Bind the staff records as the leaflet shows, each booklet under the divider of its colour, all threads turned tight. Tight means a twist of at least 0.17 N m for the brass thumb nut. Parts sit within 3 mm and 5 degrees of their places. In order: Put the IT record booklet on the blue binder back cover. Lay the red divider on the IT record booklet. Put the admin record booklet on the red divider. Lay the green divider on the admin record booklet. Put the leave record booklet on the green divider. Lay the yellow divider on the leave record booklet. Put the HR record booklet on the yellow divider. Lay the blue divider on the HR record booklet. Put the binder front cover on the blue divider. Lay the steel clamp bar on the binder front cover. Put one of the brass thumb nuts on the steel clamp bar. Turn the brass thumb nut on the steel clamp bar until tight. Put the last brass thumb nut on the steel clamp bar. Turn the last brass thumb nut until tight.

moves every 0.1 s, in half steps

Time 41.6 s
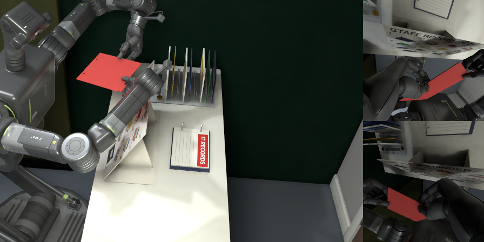C543 R476763582432517571532594509000t515539624i525551625m506551625r490542556l478541551e451759489 L470762615442524422470405494002t515461625i524444625m507444625r490457556l478458551e435754700

Lt500504500i500496500m500496500r500502503l501502502
Lm499497500r500503504l500501503
Lt500503500r500502506l501502505
Ll500501504
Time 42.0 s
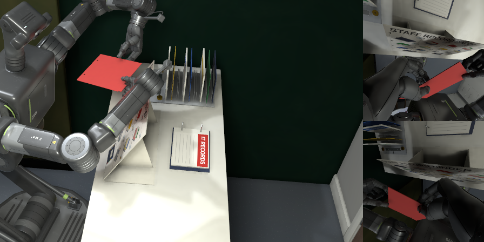C543 R476763582432517571532594509000t515539624i525551625m506551625r490542556l478541551e451759489 L470762615442524422470405494010t515465625i524441625m507440625r490460560l478460554e435754700

L507496510500500497500
L524490532501502492500r500500502l500500502
R503490488500504500500 L553488555504504482500r500500502
R512478466498512501500 L580492568509510466500r500500502l501500502
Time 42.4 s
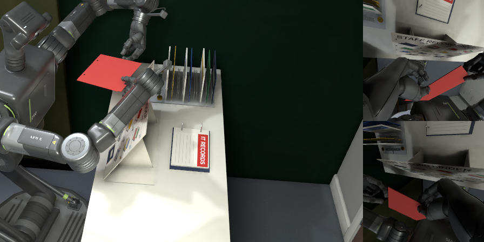C543 R476763582432517572532594509000t515539624i525551625m506551625r490542556l478541551e451759489 L475761620442527423465407493010t515466625i524440625m506440625r490460564l478460558e435754700

R538468444497526502500 L599502569514514452500r500500502
R570468430496542505500 L604510560521518444500
R597478430499554508500e484478472 L606516556529520449500l500500501e529464476
R611490435502558513500e490486483 L610518558541522457500
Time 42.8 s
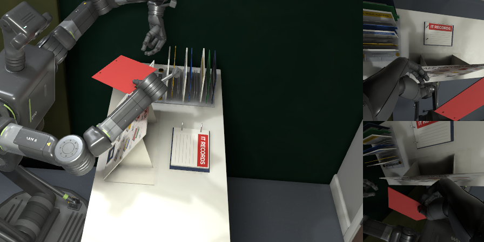C543 R489758571451517586530595499000t515539624i525551625m506551625r490542556l478541551e448755483 L495764633447554434436424488010t515466625i524440625m506440625r490460566l479461559e440749696

R616508441509556516500e496504491 L600522568548524464500
R616526448519552518500e504530499 L582526576551526467500
R611550455531546522500e508556501 L556530585549528466500
R600572463540538523500 L533534588543528461500
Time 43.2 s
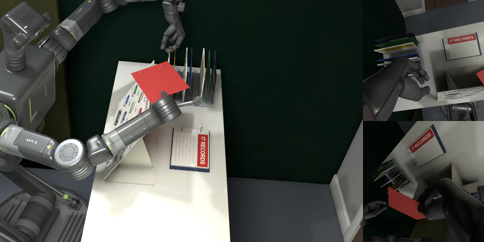C543 R514762561482502598518598501000t515539624i525551625m506551625r490542556l478541551e448759482 L512770649454581464419445480010t515466625i524440625m506440625r490460566l479461560e445743691

R586594471541532522500 L515540591538530457500
R572610479534528519500t503520492i496490496r500501500 L506546592533532453500
R555620487518528514500 L501554589530530453500
R543626491494528512500 L498564581525530454500
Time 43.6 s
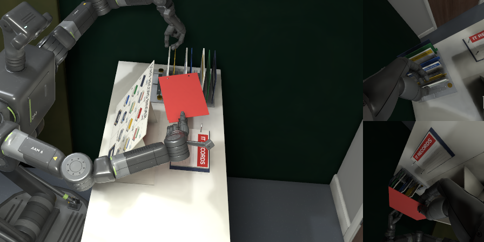C543 R528779557500480598507598520000t515539624i524551625m506551625r490543556l478541551e449777485 L516778666473596489405471487011t515466625i524440625m506440625r490460566l479461560e436754699

R531622495477526510500e497526502 L495574566521526462500
R520616500469524508500 L492582553516520468500
R512608506469520505500 L495584536512514479500
R506600511474514505500 L497576522508508487500
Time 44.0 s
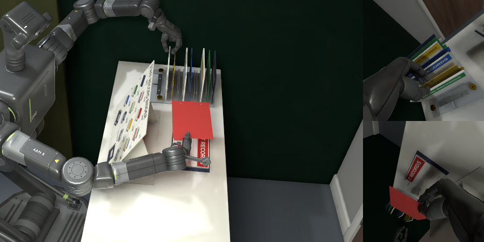C543 R535806557519497598503600503000t515539624i523551626m506551625r490543556l478541551e449781485 L516796680498600505400498501011t515466625i524440625m506440625r490460566l479461560e423770705

R502588513482508503500 L497554510502504493500
R501576514488506501500 L497528502
R498552511
R496524505
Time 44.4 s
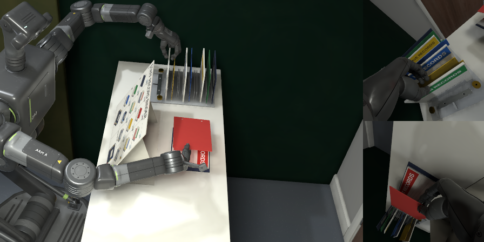C543 R536821560524506597502600493000t515539624i523551626m506551625r490543556l478541551e449786488 L516803681501600507400501503011t515466625i524440625m506440625r490460566l479461560e420773706

hold
R499496498
hold
hold
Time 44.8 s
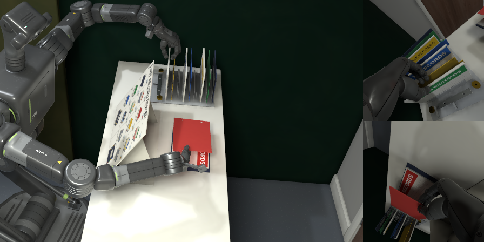C543 R536822560524506597502600493000t515539624i523551626m506551625r490543556l478541551e449787489 L516803681501600506400501503011t515466625i524440625m506440625r490460566l479461560e420773706

R497496500
hold
R496502501502500499500 L496502498502500499500
R498512504504502495500 L496514498501500494500
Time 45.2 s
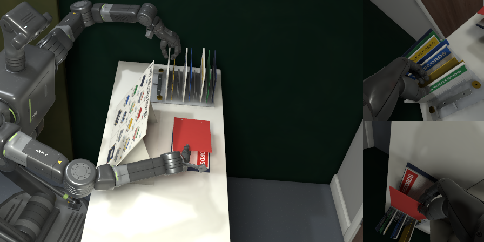C543 R536822560524506597502600493000t515539624i523551626m506551625r490543556l478541551e449787488 L516803681501600507400501503011t515466625i524440625m506440625r490460566l479461560e420773706

R496520505505502494500 L493522498502500493500
R498522504 L489520498
R498514501503502498500 L489512498e492518499
R497510500 L492510499e493514500
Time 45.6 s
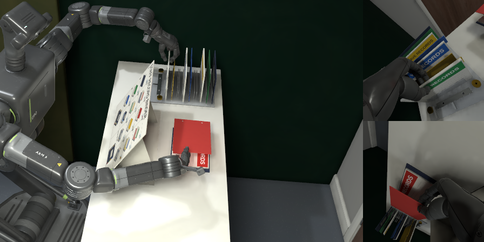C543 R536826561525503597505600496000t515539624i523551626m506551625r490543556l478541551e448790489 L515807681504600508400504503010t515466625i524440625m506440625r490460566l479461560e417776706

R499506498 L494510499
R502504499
R502500499
R499500498
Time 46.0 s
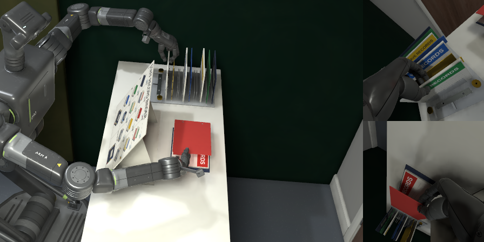C543 R536827561525503597505600496000t515539624i523551626m506551625r490543556l478541551e448791490 L515807681505600508400505503010t515466625i524440625m506441625r490460566l479461560e416777706

R495500496
R493500498t502520492i498491496m500492496
hold
R497500502 Lm500499501
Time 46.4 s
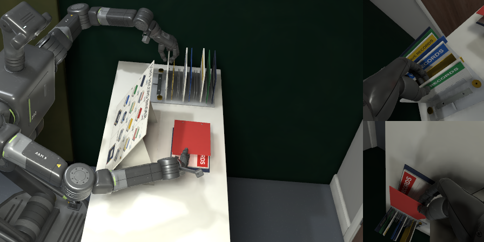C543 R536828561525503597505600496000t515539624i523551625m507551625r490543556l478541551e448791489 L515807681505600508400505503010t515466625i524440625m506441625r490460566l479461560e416777706

R500500503
R502500503
R504500499
R500502497
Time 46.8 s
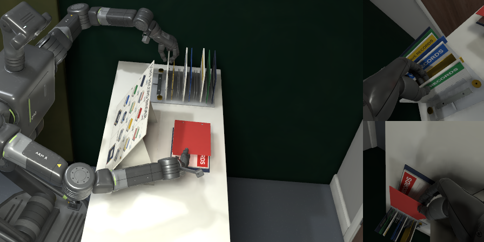C543 R536828561526503597505600496000t515539624i523551625m507551625r490543556l478541551e448792490 L515807681505600508400505503010t515466625i524440625m506441625r490460566l479461560e416777706

R498502497 Lm500498501
Re500494497
hold
hold
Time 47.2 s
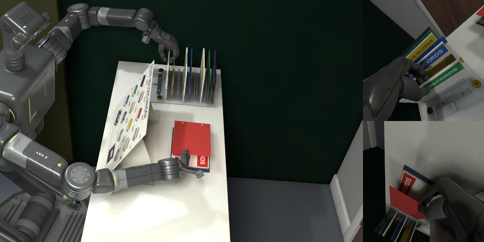C543 R536829561525503597505600496000t515539624i523551625m507551625r490543556l478541551e448791489 L515807681505600508400505503010t515466625i524440625m506440625r490460566l479461560e416777706

R499498498 Lm500499501
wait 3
R500498500
hold
Lm501499501
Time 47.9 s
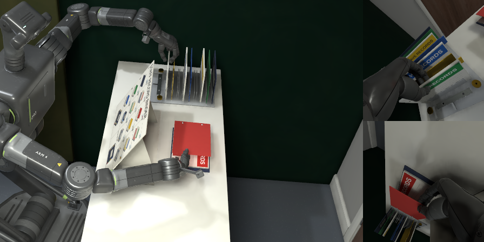C543 R536829561525503597505600496000t515539624i523551625m507551625r490543556l478541551e448791490 L515807681506600508400505503010t515466625i524440625m506440625r490460566l479461560e416777706

hold
hold
L495508496506498495500
L494508495513498488500
Ri499492497 L494508495520498483500
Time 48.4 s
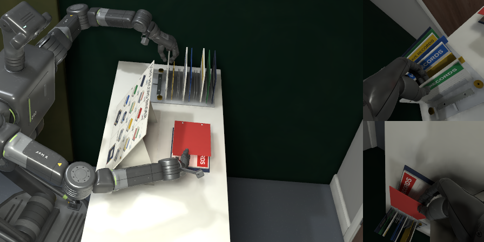C543 R536829561525503597505600496000t515539624i523551625m507551625r490543556l478541551e448791490 L515808681508599511400508503010t515466625i524440625m507440626r490460566l479461560e415778706

L494506495518498484500m500499501
L494502495512498489500
Lm499500500
hold
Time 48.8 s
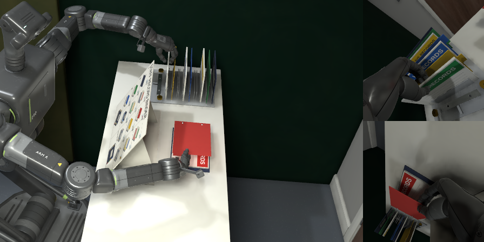C543 R536829561525503597505600496000t515539624i524551626m507551625r490543556l478541551e448791489 L514808681518596520402517503011t515466625i524440625m507439627r490460566l479461560e412780707

L499498498m500501499
hold
hold
R497502500492500503500t502524489i497490496m498489494 Lt500494500i500504501m500506500
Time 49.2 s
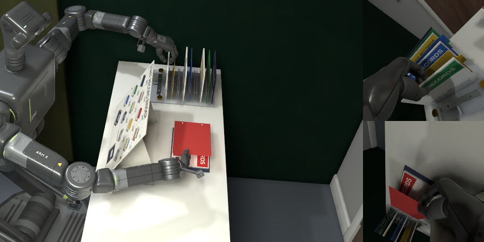C543 R536829561525503597505600496000t515539624i524551626m507551625r490543556l478541551e448791489 L514809681517596520402517503010t515465625i524440625m506440626r490460566l479461560e413780707

R497506500485502506500t502525489i497489496
R497510502476502508500 Lt500494500i500506500m500506500
R496514501470502507500t503525489 Lt500498499i499503499m500503498
R497512502468500507500 Lt501489496i498506497m499506496r500500499l500500499
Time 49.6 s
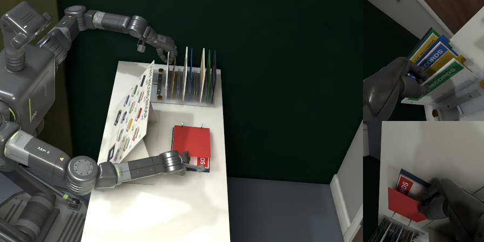C543 R536832561526520594500598479000t515540624i525551626m506551625r490543556l478541551e450787491 L515809681517596520402517503003t515462625i524444626m507444626r490460566l479461560e413780707

R498514501470500507500 Lt502480492i498510496m499510494r500500497l500500497
R500512500478500507500 Lt503475489i498512495m499513493l501500497
R499512498485500504500 Lr500500497
Lt503477490r500500497l501499498
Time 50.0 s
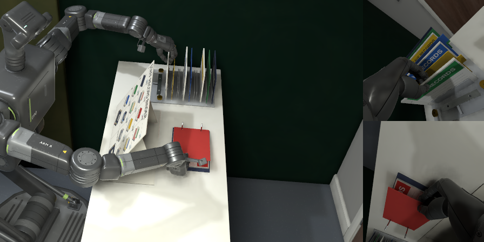C543 R536836561525534591496594466000t516540624i525551626m506551626r490543556l478541551e452783496 L515809681517596520402517503000t515460624i525445626m507444625r490460562l479460556e413780707

L498492497501500502500i496512495l501500498
R497498500i495488495 L499482498502500509500r500500497l500500498
L502468499502500519500l500500498
L502448499501500524500r500499497l500500498
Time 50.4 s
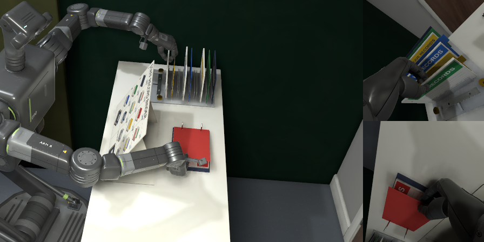C543 R536836561525534591497594466000t515540624i523552626m506551626r490543556l478541551e452783496 L515805681510597521400509503000t515460624i523445625m507445625r490460559l479460554e415777706

L502436496501500524500
L500434497r500499498l500499498
L499442498500500507500
L497462500
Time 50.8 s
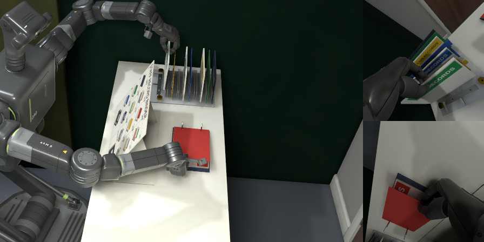C543 R536836561525534591497594466000t515540624i523552626m506551626r490543556l478541551e452783496 L515796681501598521400500503000t515460624i523445625m507445625r490459557l479459552e423770705

Lm498512494r499499499l500499499
hold
L497496500
L496496498
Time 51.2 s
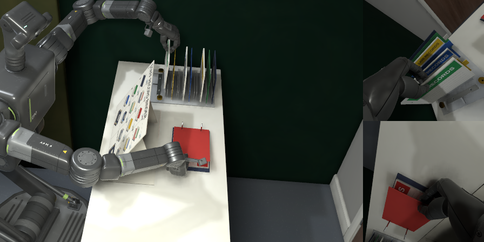C543 R536836561525534591497594466000t515540624i523552626m506551626r490543556l478541551e452783496 L515794681500598521400500503000t515460624i523445625m506445625r490458556l478458551e423769705

Rt501513496i499494498m499494497 L496480495
Rt501500500i500499500m500499500 L496450488
R498496497t500499500i500501500m500501500 L497412480497500500500
R498494497t500499499i500503500m500501499 L494380472491500502500
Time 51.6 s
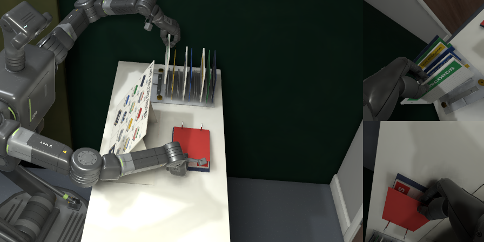C543 R536836561525534591497594466000t515537625i523552626m506553626r490543556l478541551e452783496 L515783679500598520400500503000t515460624i523445625m506445625r490458556l478458551e426767705

R496492491t500499499i500506501m500502499 L491362474476500505500
R494490485t500499500i500503500m500503500 L485360484457500509500e525442484
R493488470t500492500i500512498m500510500r500499502l500500502 L480370493444498512500e519450486
R491484457t500487500i501517497m500514500r500497504l500499503 L475386496438496514500
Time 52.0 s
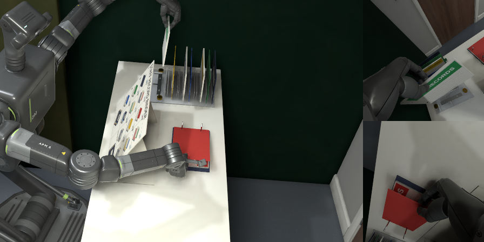C543 R536834557525534591497594466011t515533624i522558626m506559625r490542557l478541552e452782493 L512758675494599491400495503000t515460624i523445625m506445625r490458556l478458551e431756702

R489472451502498499500t500485500i501518499m500515500r500498506l501498506 L470408490438496517500
R486450458503494498500t500491500i501511500r500499503e487474460 L466426481437496519500
R480422470507484492500t500497500r500500502l500500503e489466461 L459450468441496524500
R472394479512470486500r500500502l500500502e489464461 L453470453443494530500t502476490i498511496m499511495r500499500
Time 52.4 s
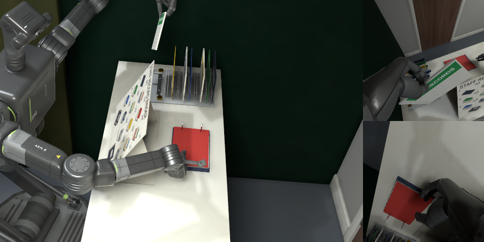C543 R533823550520531593502595468035t515522624i524572625m506572626r490540562l479540557e449778485 L505745669482586452402482505000t515460624i523445625m506445625r490458556l478458551e433752700

R464374489516458481500l500500502 L445492436446494538500
R460366497517450480500r500500502 L439510421452494543500
R458364507518444477500r500500502 L436526411461494551500
R457368512518444477500r500500502 L437536405473496557500
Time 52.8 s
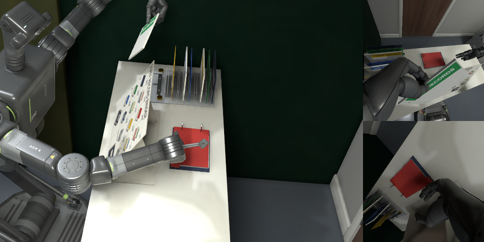C543 R524798551491519598523596483035t515522624i524572625m506572626r490540565l479540559e447772480 L493746653463559428411456509000t514460624i523444626m506445625r490457556l478458551e430757702

R453370517516444478500e510456520 L443544403484498562500
R453368520512446479500 L448546407493502565500
R448366524506448481500 L450546410502504566500
R440370527495456484500 L454544415507506567500
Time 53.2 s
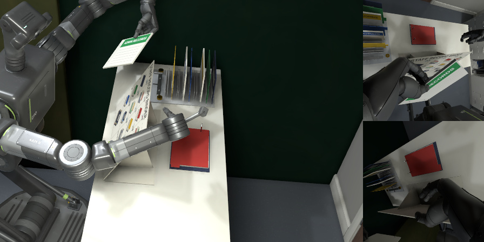C543 R514773554460516590539592500035t515522624i524572625m506572626r490540566l479540559e450762485 L482754636442536427437423512001t514461624i523445626m506445625r490457556l478458551e432759702

R427378532480466487500 L454544415509508566500
R410388537464478489500e486402518 L452544411511508564500e534478479
R397410546460484490500e479408508 L451536414511508554500e533478481
R389438558469486488500e478430497 L455524426509506538500e527482483
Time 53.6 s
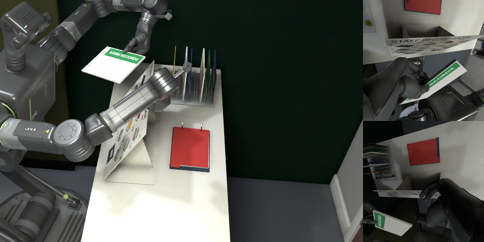C543 R497754562449538577546588487035t515522624i524572625m506572626r490540566l479540559e448745488 L473761620428514432472404509001t514461625i523445626m506446625r490457556l478458551e438755698

R401474558483488490500e484466492 L466512448504504522500e516492491
R425504553492490493500 L481506472t502475489m499510496e506496495
R458516534
R480512517 L500498497
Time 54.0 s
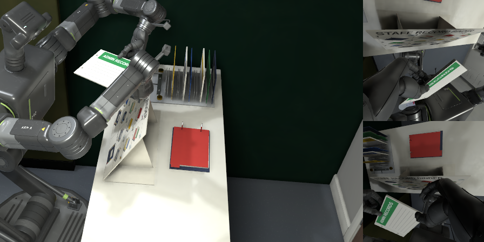C543 R484754571447545572551585485035t515522624i524572625m506572626r490540566l479540559e446741487 L470762615427510433479403508001t514461625i523445626m506446625r490457556l478458551e440753697

R494502505502500499500
R496498498
hold
hold
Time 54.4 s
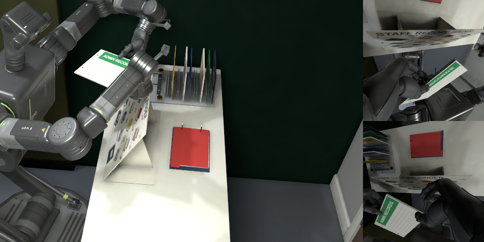C543 R483754571447545572551585485035t515522624i524572625m506572626r490540566l479540559e446742486 L470762615427511433479403508001t514461625i523445626m505446625r490457556l478458551e440753697

hold
R491508504507500510500t500505500i500496500m500494500
R484518509515500516500
R480528513520500523500t500505500i500496500m500494499
R478528514522498526500t500504500i500496500m500494499
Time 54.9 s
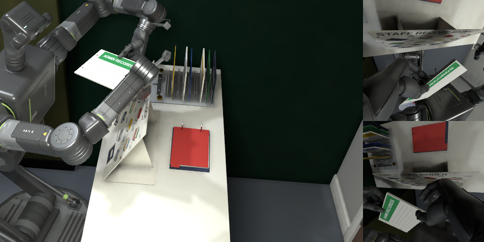C543 R481757573443534575543590492025t515527624i524568625m506566625r490540566l479540559e447747485 L470762615427511433479403508001t514461625i523445626m505446625r490457556l478458551e440753697

R475530516521498529500t500504500i500496500m500495500
R471528521521500524500t500504500i500496500m500496500 Lt501475488
R469522528515500516500t500504500i500496500m500496500
R466514535t500504500i500496500m500495500e504516502
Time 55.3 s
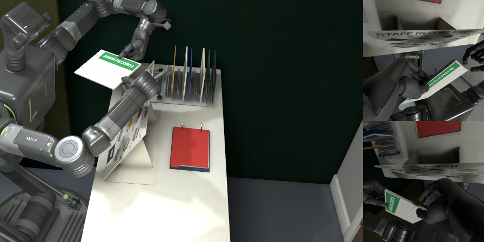C543 R476762578439515578528596504015t515532624i524563625m506560625r490540566l479540559e448757483 L470762615427511433479403508001t514461624i523445626m505446625r490457556l478458551e440753697

R467508537t500504500i500496500e504500509
R469506535500500500500t500504500i500496500m500495500e504498509
R480502523t500504500i500496500m500495500e503498508
Rt500504500i500496500m500495500
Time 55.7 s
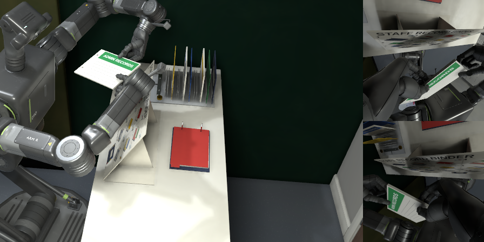C543 R471764584439513578527596505006t515536625i524558625m506555626r490540566l479540559e449757484 L470763615427511433479403508001t514461624i523445626m505446625r490457556l478458551e440753697

Rt500499500i500496500m500501500
Rt500500499i500495500m500501499
Ri500495500
Rt500503500i500499500m500499500
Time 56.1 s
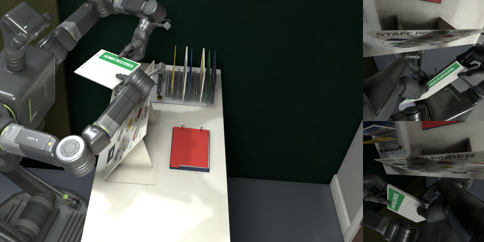C543 R471764584439513578527596505005t515535624i524554626m506555625r490540566l479540559e449757484 L470762615427511433479403508001t514461624i523445626m505446625r490457556l478458551e440753697

Rt501512497i499497498m500495498r500500499l500500499
Rt502521493i498493497m499491496r500500497l500500497
Rt503525490i497489495m499489494
Rt503523490m499488494r500500497l501501498
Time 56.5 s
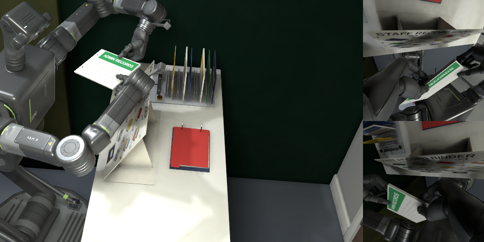C543 R471764584439513578527596505001t515538624i524554625m506554625r490540563l478540557e449757484 L470762615427511433479403508001t514461624i523445626m505446625r490457556l478458551e440753697

Ri497488495r500500497l501501498 Lt501475489i499511496m500509496
Rl501501498
Rr500500497l500500498
R496498498
Rr500501497l500500498
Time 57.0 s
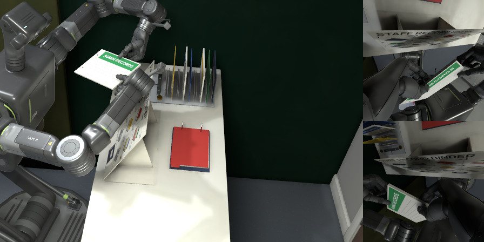C543 R471764584439513578527596505000t515538624i523554625m506554625r490540559l479541554e449757484 L470762615427511433479403508001t514461624i524445626m506446625r490457556l478458551e440753697

hold
hold
Rt502523491r499501498l500501498 Lt500487495i499505498m500504498
Lt500499500i500501500m500501500
R496498498 Lt500501500i500499500m500499500
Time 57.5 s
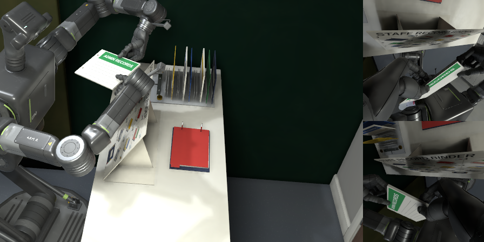C543 R471764584439513578527596505001t514538624i523553625m506554625r490542556l478542551e449757484 L470762615427511433479403508003t514463625i524445626m506445625r490457556l478458551e440753697

Lt500501500i500498500m500498500
Lt500501500i500497500m500498500
Lt500502500i500497500m500498500
hold
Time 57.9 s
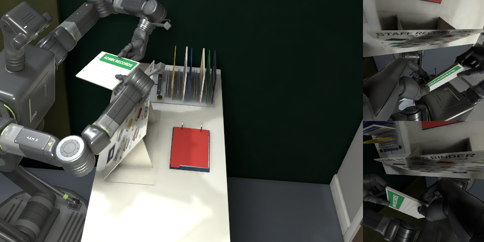C543 R471764584439513578527596505001t514538624i523553625m506554625r490542556l478542551e449757484 L470762615427510433479403508008t514464625i524442626m506442626r490457556l478458551e440753697

hold
Lt500500499
Lm499500499
L509496508500498497500
L527492527500498493500
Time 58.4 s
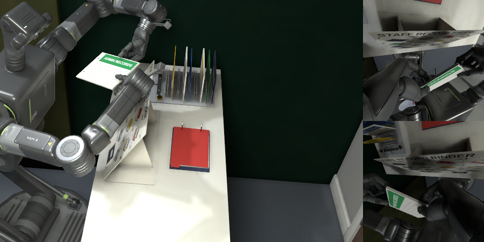C543 R471764584439513578527596505001t514538624i523553625m506554625r490542556l478542551e449757484 L472762616427511432478403508010t514465624i524441626m505441625r490457556l478458551e440753697

R505490486501504502500 L559488546498498481500
R519476468501512504500t504524490i498490496m499488494r500501500 L589490556499496466500m500501500
R549466449503526508500 L611494555501496452500m501501500r500501504l500501501
R583464441506542511500 L619498549501496442500t501500500i499501499l501502505e520476483
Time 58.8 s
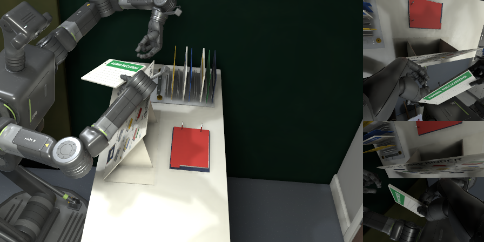C543 R478760578447511584525597503001t515537625i523553625m505552624r490542556l478542551e447756481 L490762627433527431456411508009t514465624i524441626m506442625r490458558l478459552e443752695

R609472442510552513500 L622500547503500438500r500503504l500501504
R622480447512558513500 L625502547508502437500r500501505l501502504
R627496453517558512500e496510491 L624506550514506442500r500501505l501502503
R628510457521556512500e498520494 L623506551521512447500r500499503l501501503
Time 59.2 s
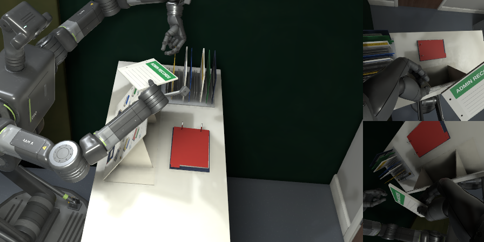C543 R503757569481500598517598503001t515537625i523553625m505552624r490543556l478542551e445756478 L514764636447555435425434505008t515465624i523442625m506442625r490460564l479462557e448747690

R622534459529552509500 L622506557528520454500r500500502
R611564465536548505500 L617510563539524461500
R593592471538538501500t502525489i498489495m500490495 L606514566547524465500r500500501l500500501
R572616476536528498500 L594516570551522467500
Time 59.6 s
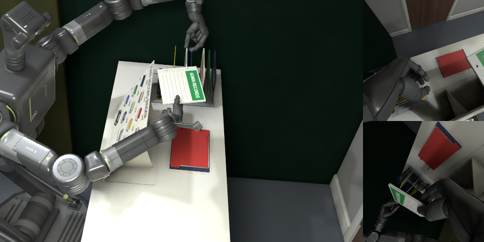C543 R523767564508481598516597518001t515537625i523553625m505552624r490543556l478542551e446768477 L534767648455577455413451504008t515465624i523442625m506442625r490460565l479461559e460742677

R550632483523520500500e497602510 L582522574550518463500
R535636487506514505500e499574516 L570528575546514458500
R527630490493510510500e505546524 L562538576541510452500e479510533
R521626494486506515500e509534533 L553546575537506445500
